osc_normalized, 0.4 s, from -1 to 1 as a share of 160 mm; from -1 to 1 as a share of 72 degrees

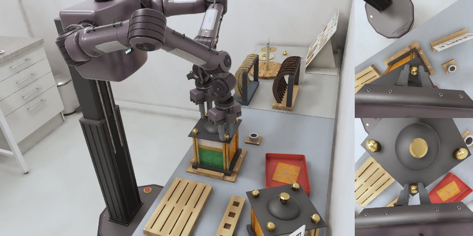R 505 -62 187, 0 0 -100, 59 81 0, 21. L 388 61 186, 0 0 -100, 60 80 0, 21. Base. Camera 805 -986 882, -40 75 -53, 91 40 -11

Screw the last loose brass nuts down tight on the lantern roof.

[0.000, 0.000, -0.001, -0.001, 0.001, -0.689, 1.00, 0.004, -0.004, 0.000, 0.000, 0.000, -0.687, 1.00, 0.000, 0.000, 0.000]
